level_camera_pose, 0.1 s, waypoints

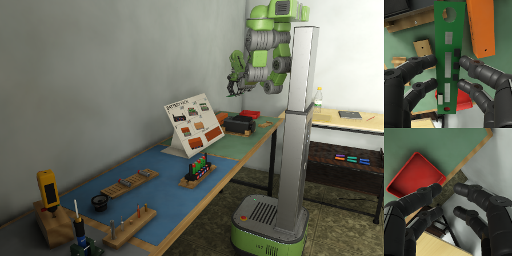R 411 384 2164, -12 94 32, -32 -34 88, 14, tips 18 -15 147, 18 15 146, -18 15 147, -18 -15 146. L 298 377 1946, 0 100 0, -71 0 70, 26, tips 18 21 146, 18 -21 146, -18 -21 146, -18 21 146. Base. Camera 599, 0 30 95, 100 2 0
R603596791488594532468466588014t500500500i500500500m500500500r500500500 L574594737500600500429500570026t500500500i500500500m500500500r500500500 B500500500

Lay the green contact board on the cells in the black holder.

R603596791488594531468467589014 L575594737500600499429501571012t500486495i500520492m500520492r500481492
